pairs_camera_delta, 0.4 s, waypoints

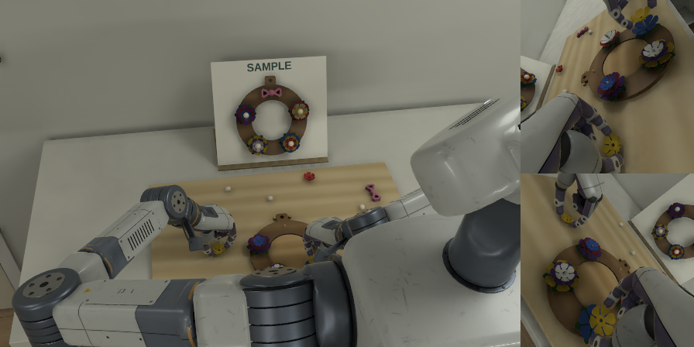R 124 185 1151, -2 71 70, -57 -59 57, 23, tips 15 19 125, 15 72 125, 7 43 71, -10 40 63, -21 39 57. L -95 168 1210, -3 70 71, -86 35 -37, 14, tips 15 -27 125, 15 -69 125, 7 -43 74, -10 -40 66, -22 -39 60. Base. Camera 1006, 3 -70 -71

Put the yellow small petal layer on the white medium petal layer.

R: position x=-1 y=+9 z=+10 rotation rx=+0.0 ry=+0.0 rz=+0.1 grip=-15 thumb thumb_x=+0 thumb_y=+3 thumb_z=-1 index index_x=+0 index_y=-3 index_z=+0 middle middle_x=+0 middle_y=+0 middle_z=+0 ring ring_x=+0 ring_y=+0 ring_z=+0 little little_x=+0 little_y=+0 little_z=+0 | L: position x=+0 y=+0 z=+0 grip=-4 thumb thumb_x=+0 thumb_y=-2 thumb_z=-1 index index_x=+0 index_y=+4 index_z=+0 middle middle_x=+0 middle_y=+0 middle_z=-2 ring ring_x=+0 ring_y=+0 ring_z=-1 little little_x=+1 little_y=+0 little_z=-2 | base forward=+0 left=+0 turn_left=+0.0
